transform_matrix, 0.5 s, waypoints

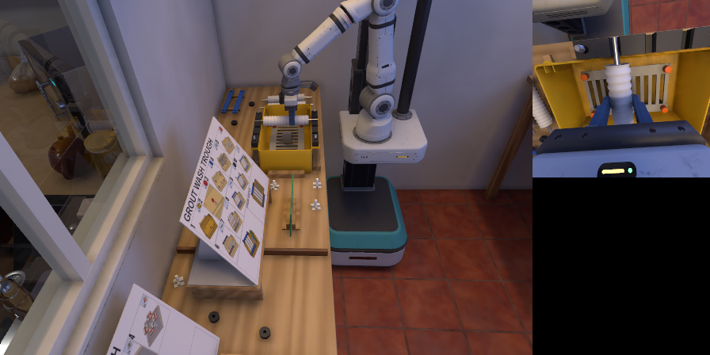R 167 -340 142, -1 1 -100, 100 0 -1, 39. Base. Camera 1406 -283 964, -73 -11 -67, -8 99 -8
matrix: 0.004 1.000 -0.010 0.167 1.000 -0.004 0.011 -0.340 0.011 -0.010 -1.000 0.142; gripper: 0.039
base: 0.000 0.000 0.000

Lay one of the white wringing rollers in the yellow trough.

matrix: 0.003 1.000 -0.010 0.167 1.000 -0.003 0.011 -0.340 0.011 -0.010 -1.000 0.142; gripper: 0.054
